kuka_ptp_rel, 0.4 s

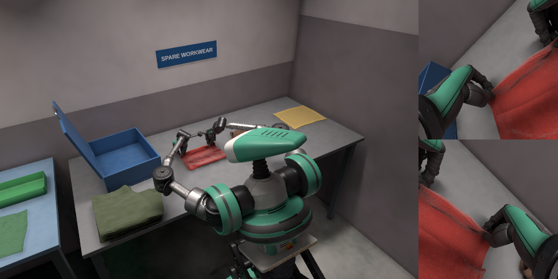R joints 117 24 -95 70 -111 61 -133, 748 -69 27, 4 1 -100, 99 11 4, 2, tips 16 32 124, 22 50 126, 3 49 126, -13 47 122, -28 49 109. L joints 113 30 -88 74 65 -64 43, 743 113 27, 4 0 -100, -99 10 -4, 1, tips 16 -34 124, 21 -51 126, 8 -50 127, -12 -47 121, -28 -49 110. Torso joints 91. Base. Camera -553 556 1003, 75 -36 -55, -46 -89 -4

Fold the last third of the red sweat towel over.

R: PTP_REL {A1 2.21, A2 4.00, A3 -0.06, A4 8.32, A5 -4.67, A6 -0.17, A7 5.82}
R: GRIP(0.1)
L: PTP_REL {A1 1.26, A2 3.84, A3 0.91, A4 7.58, A5 -4.06, A6 -0.22, A7 4.79}
L: GRIP(0.0)
L: SET_index({index_x -0.2, index_y 0.9, index_z 0.0})
